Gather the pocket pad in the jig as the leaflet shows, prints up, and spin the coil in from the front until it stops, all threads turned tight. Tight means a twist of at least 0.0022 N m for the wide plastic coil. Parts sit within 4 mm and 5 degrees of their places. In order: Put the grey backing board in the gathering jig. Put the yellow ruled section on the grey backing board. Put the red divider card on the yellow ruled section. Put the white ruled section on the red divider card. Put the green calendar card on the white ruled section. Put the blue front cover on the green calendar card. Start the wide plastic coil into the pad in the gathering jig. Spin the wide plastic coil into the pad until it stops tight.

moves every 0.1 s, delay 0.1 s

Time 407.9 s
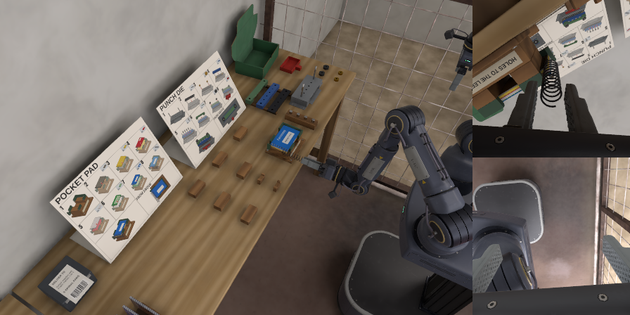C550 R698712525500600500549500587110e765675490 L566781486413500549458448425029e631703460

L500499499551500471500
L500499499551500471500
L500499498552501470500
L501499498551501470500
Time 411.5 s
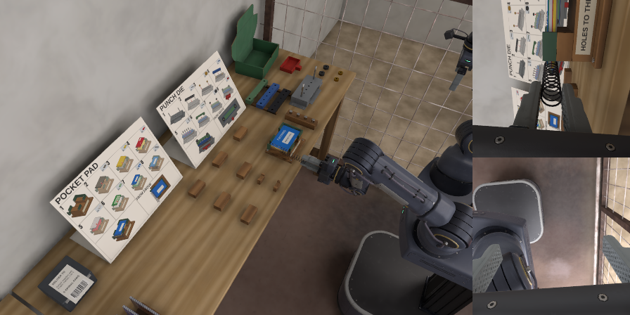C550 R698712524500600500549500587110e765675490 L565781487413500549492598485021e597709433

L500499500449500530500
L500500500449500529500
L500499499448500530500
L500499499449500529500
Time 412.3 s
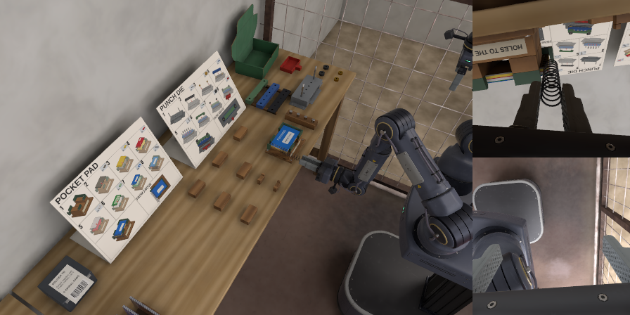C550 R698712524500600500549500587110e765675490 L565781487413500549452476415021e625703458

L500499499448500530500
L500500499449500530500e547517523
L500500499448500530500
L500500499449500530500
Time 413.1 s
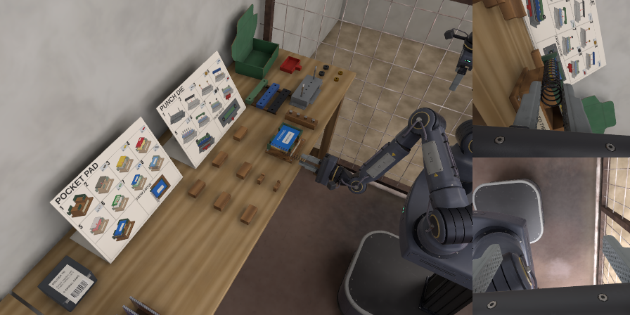C550 R698712525500600500549500587110e765675490 L564781487413500549523412542021e661720474

L500500499453500528500
L500500499469500518500
L500500499489500507500
hold
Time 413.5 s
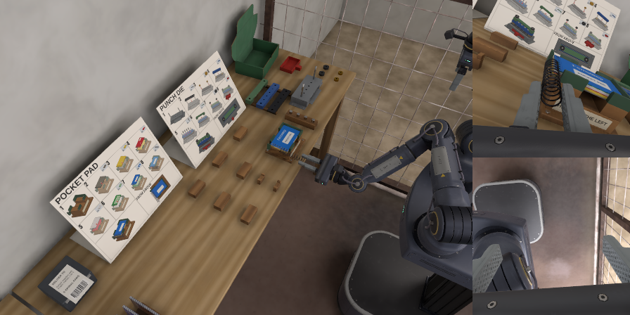C550 R698712524500600500549500587110e765675490 L564781488413500549546468583021e676734476

hold
L500499499501500499508
hold
L500499499500500500500
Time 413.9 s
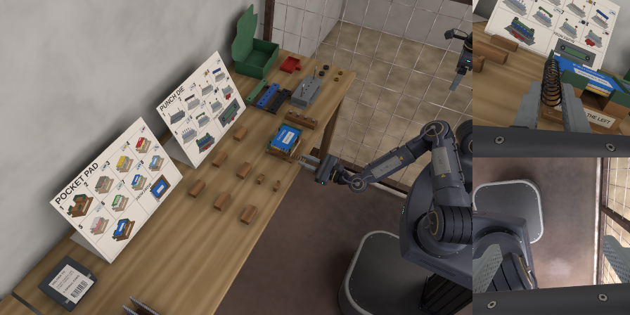C550 R698712524500600500549500587110e765675490 L564781488413500549547469583021e676735476

hold
hold
hold
L500500499504500498500
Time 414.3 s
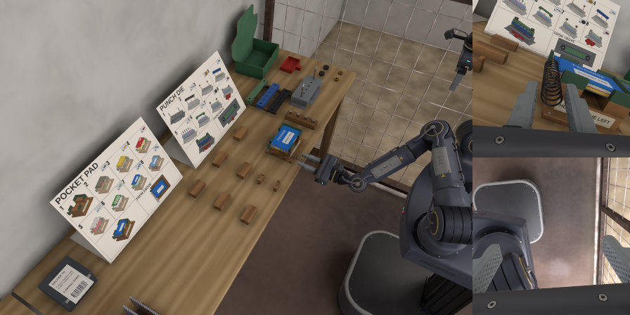C550 R698712524500600500549500587110e765675490 L564781488413500549547469583029e676735476

L500500499521500488500e482480500
L500500499540500477500
L500499498549500471500
L500499499552500470500
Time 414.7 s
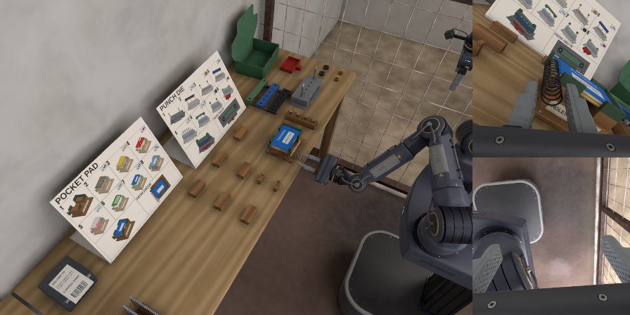C550 R698712524500600500549500587110e765675490 L564781488413500549539440570029e669727475

L500499499552500470500
L500499499553500470500
L500499499551500470500
L500500499551501470500
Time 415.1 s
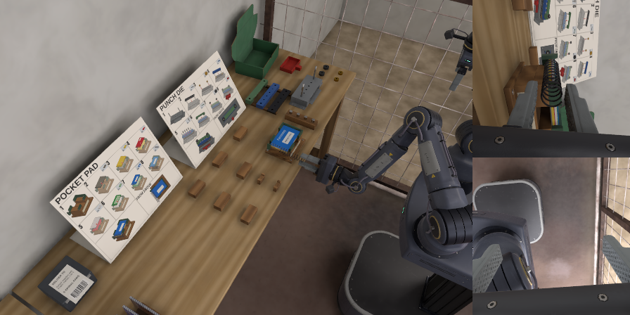C550 R698712524500600500549500587110e765675490 L564781487413500549503400504029e652713471

L500499499552501470500
L500499499552500470500
L500499499552500470500
L500500499551500470500
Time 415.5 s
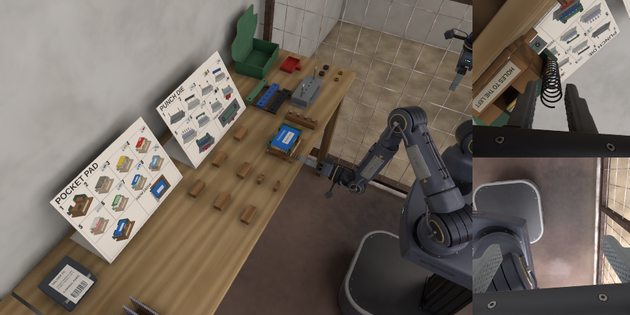C550 R698712525500600500549500587110e765675490 L564781488413500549465431437029e634705462

L501500499551501470500
L501499499551501471500
L500499498552500470500
L500499499552500470500
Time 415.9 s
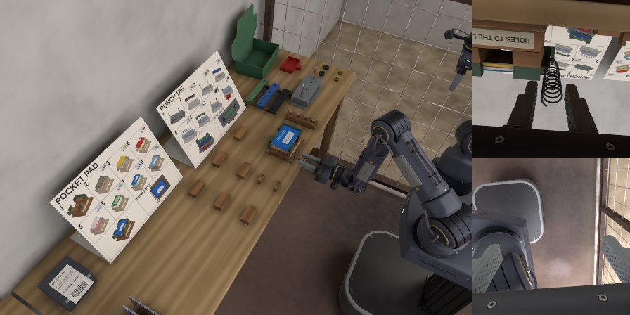C550 R698712525500600500549500587110e765675490 L564781488413500549451499413029e617703452

L500499499551500471500
L500499499552500471500
L500499499553501470500
L501500499553501470500
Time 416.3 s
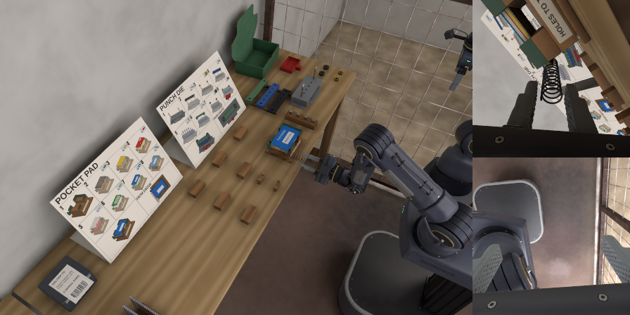C550 R698712524500600500549500587110e765675490 L564781488412500548472582450029e603706439

L501500498552501470500
L501500499551501471500e476520471
L500499499551500471500
L501499500552500470500
